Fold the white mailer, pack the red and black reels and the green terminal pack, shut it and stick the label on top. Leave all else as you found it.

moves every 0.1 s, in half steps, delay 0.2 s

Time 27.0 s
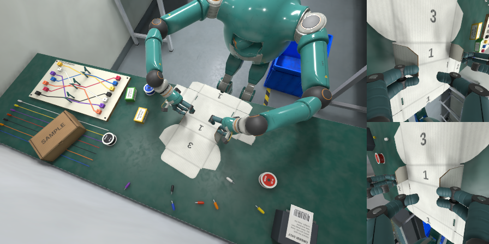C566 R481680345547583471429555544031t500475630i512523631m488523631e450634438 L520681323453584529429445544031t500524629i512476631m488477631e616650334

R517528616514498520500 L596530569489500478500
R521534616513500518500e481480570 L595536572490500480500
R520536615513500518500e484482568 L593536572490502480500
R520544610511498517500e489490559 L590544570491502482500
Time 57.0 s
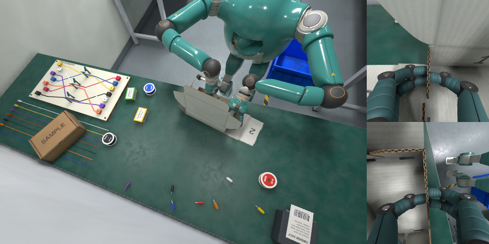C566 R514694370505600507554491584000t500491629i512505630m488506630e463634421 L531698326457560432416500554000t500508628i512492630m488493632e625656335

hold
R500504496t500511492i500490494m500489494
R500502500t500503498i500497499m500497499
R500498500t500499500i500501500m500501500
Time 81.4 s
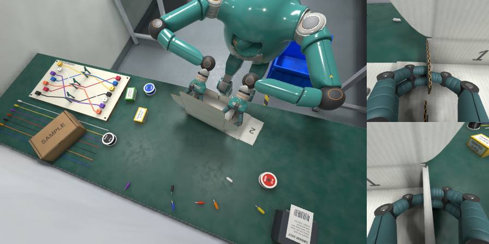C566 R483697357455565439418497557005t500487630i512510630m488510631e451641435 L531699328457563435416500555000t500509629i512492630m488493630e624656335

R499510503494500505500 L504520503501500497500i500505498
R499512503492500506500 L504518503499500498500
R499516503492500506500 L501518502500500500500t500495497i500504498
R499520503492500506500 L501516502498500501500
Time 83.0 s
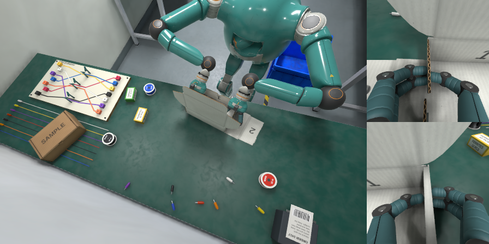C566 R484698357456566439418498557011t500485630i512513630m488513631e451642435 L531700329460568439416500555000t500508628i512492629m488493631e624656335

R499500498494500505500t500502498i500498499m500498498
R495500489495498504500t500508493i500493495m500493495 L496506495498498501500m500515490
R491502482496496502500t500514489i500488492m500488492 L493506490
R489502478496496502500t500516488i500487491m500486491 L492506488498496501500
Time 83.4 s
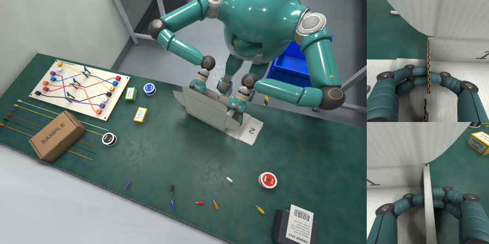C566 R483698357455565439418497557006t500489629i512511631m488511631e451641435 L531700328461569439416500554000t500508628i512492629m488493631e623656335

R492502479495496503500i500486492m500486492 L493508490
R496506487490496507500t500515489 L495508494
R501510493487496511500m500485492 Lt500489492i500509496m500512492
R502512495489498510500t500515489 L496508497t500496498i500503499m500504498
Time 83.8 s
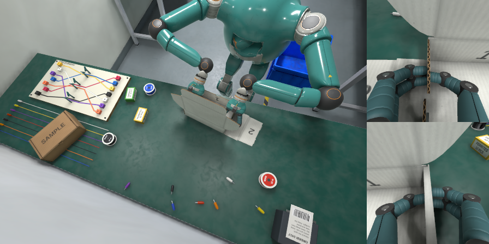C566 R481698354457564436416498555004t500490629i512511630m488511630e451642436 L530700327462569438415500552000t500508628i512492629m488493631e622656335

R500514496490498507500 L496508497500500500500t500501500i500499500m500499500
Lt500502500i500498500m500498500
Lt500504500i500497500m500497500
Lt500504500i500496501m500496500
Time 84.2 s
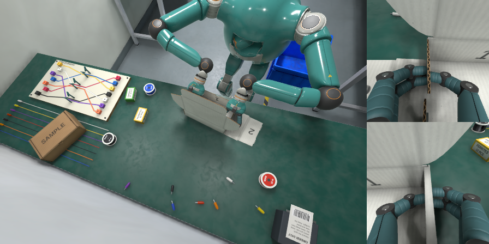C566 R482698354457564436416497554004t500490629i512511631m488511631e451642436 L530700327462569438415500552001t500509628i512491629m488492631e622656335

Lt500513501i500486501m500487500
Lt500513502i500488501m500487500
R500514496
hold
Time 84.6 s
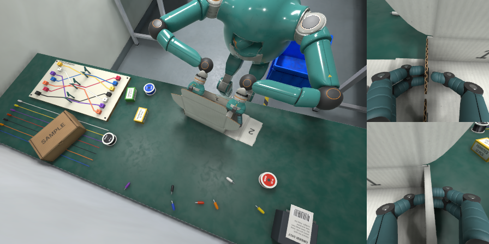C566 R482697354457563436416497554004t500490629i512511631m488511631e451642436 L530700327462569438415500552021t500519629i512481630m488482631e622656335

Lt500501500
Lt500500499
hold
hold
hold
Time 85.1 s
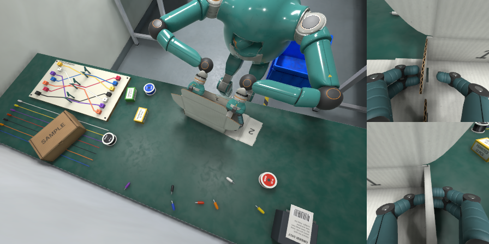C566 R482697354457563436416497554004t500490629i512511631m488511631e451642436 L530700327462569438415500552029t500524629i512477630m488477631e622656335

L500504496500500500500
L500498496503500496500
L501478497510498493500
L503452501519498489500
L512424505530500483500
L521412507537502480500
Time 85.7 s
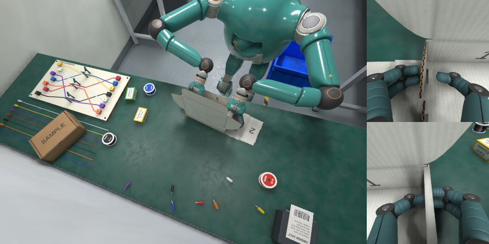C566 R482697353457563435415498553004t500490629i512511631m488511631e451642436 L530697327465574442415500552030t500524629i512477630m488477631e621652334

L538436501544508481500
L555472493548516483500
L565494488548520485500
L569506486548520483500
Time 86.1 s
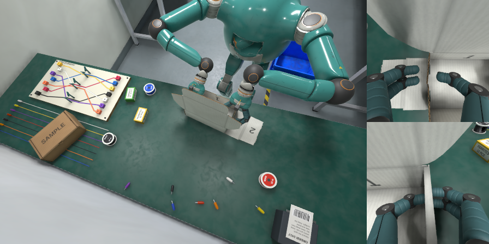C566 R482697353457563435415498553004t500490629i512511631m488511631e451642436 L537682329475591467417497555030t500524629i512477630m488477631e626642334

L579524475539520483500
L588542461531520485500
L585562456522516485500
L570574461514512489500
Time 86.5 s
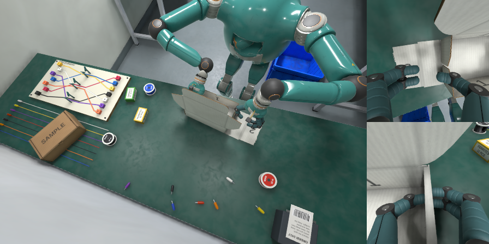C566 R482697353458563435415498553004t500490629i512511631m488511631e451642436 L554685325483599500425487565030t500524629i512477630m488477631e638643336

L542574477507508492500
L515564490e508516503
L500544500
L497526499500500500500
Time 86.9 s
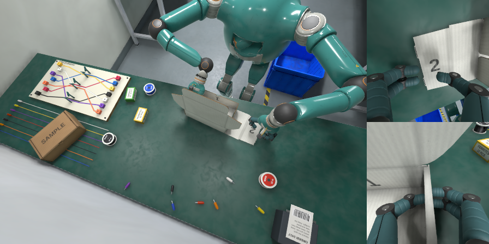C566 R482697353457563435415498553004t500490629i512511631m488511631e451642436 L566700319490599510430486570030t500524629i512477630m488477631e643647337

L499512498
Li500499501
hold
Li500499502
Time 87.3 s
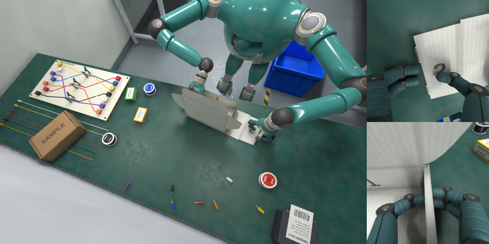C566 R482697353457563435415498553004t500490629i512511631m488511631e451642436 L566704319490599510430486570029t500524629i512478629m488478629e643648337

L496508502m500498502
L490508512i500498502
L486508522499500503500i500498502
L487504520489500514500i500498502m500498502
L495500512478500528500i500500502
L496496506470498539500m500499502
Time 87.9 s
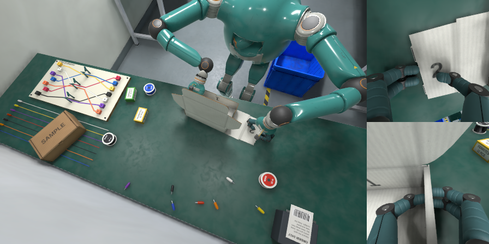C566 R482697353458563435415498553004t500490629i512511631m488511631e451642436 L565703321489599507430487570031t500524629i512475630m488477630e645647337

L494494505465492542500i500504500
L490494503459480540500i500505499
L485494501460466537500i500506499
L479494499468448529500i500506498m500500501
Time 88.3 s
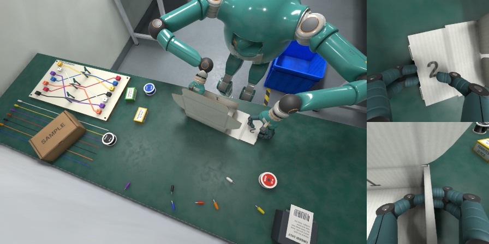C566 R482697353457563435415498553004t500490629i512511631m488511631e451642436 L564702321464592483430486570032t500524629i512473633m488476631e660645344

L478494495476430523500i500507498
L479490488486418518500i500508497m500501500
L480486485497416517500i500508497e408554467
L487482486513436522500m500502499
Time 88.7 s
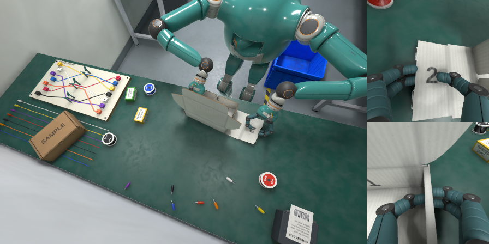C566 R482697353457563435415497553004t500490629i512511631m488511631e451642436 L562700319465577448409484538032t500524629i512474633m488475632e654654341

L492480493526466530500i500507497m500503499
L482476509528500535500m500503498
L464474526525526537500i500506497m500503498
L449468541522550540500i500505498m500504498
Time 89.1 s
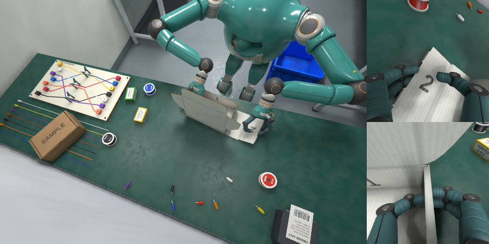C566 R482697353457563436416497554004t500490629i512511631m488511631e451642436 L560697317472579446406466499030t500524629i512477631m488475632e652655341

L441462553523564542500
L450454540518566536500i500502501m500504499
L455452535516566528500i500499502m500504499
L451448533516562523500i500496502
